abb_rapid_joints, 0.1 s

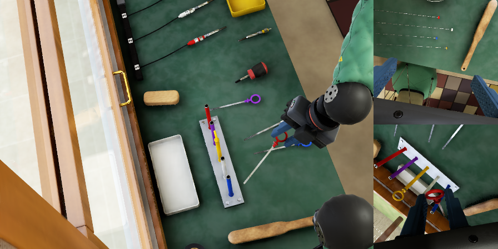R joints -22 116 27 134 73 -68 15, 664 -403 186, 52 -20 -83, -60 60 -53, 27. L joints 93 15 -64 102 97 -116 89, 677 -102 303, 0 0 -100, 0 -100 0, 110. Torso joints 490. Camera 856 86 1311, 0 -46 -89, -96 24 -13
T_ROB_R: MoveAbsJ [-22.0,116.4,26.6,133.5,72.8,-67.6,15.4], vmax, fine, tool0;
T_ROB_R: g_MoveTo 26.6;
T_ROB_L: MoveAbsJ [93.0,14.8,-64.0,101.6,97.1,-115.6,88.8], vmax, fine, tool0;
T_ROB_L: g_MoveTo 110.0;
Set_torso [490.1];

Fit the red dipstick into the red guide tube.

T_ROB_R: MoveAbsJ [-15.9,115.4,23.2,130.1,74.2,-66.6,-12.7], vmax, fine, tool0;
T_ROB_R: g_MoveTo 0.0;
